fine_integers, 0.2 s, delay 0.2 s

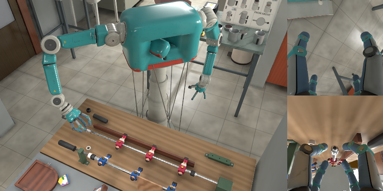R 269 -526 887, 45 49 -75, -19 87 46, 46, tips 0 -30 123, 30 0 123, 0 30 123, -30 0 123. L -69 358 587, -33 0 -94, -75 -61 27, 126, tips 0 73 123, 73 0 123, 0 -73 123, -73 0 123. Base. Camera 1241 -458 2032, -68 19 -70, 29 96 -1
26851,-52567,88739,-982,25423,6914,4595,0,-2952,12327,2980,0,12317,0,2983,12330,-2982,0,12321,-6942,35793,58748,26483,-13078,-4515,12610,0,7271,12312,7280,0,12308,0,-7280,12308,-7280,0,12308,0,0,0

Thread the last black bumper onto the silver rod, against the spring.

19802,-51236,90464,-1014,28689,5765,3024,0,-2015,12128,1878,0,12071,0,1833,12085,-1835,0,12079,-6927,35808,58748,26482,-13077,-4511,12610,0,7274,12311,7282,0,12307,0,-7282,12307,-7282,0,12307,-5,0,0
